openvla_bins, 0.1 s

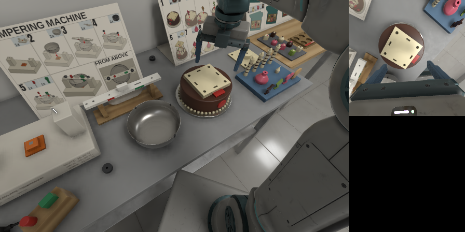R 132 -167 510, 0 56 83, 95 27 -18, 110. Base. Camera 520, 0 -56 -83

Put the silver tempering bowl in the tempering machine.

128 128 128 128 128 128 255 131 128 141
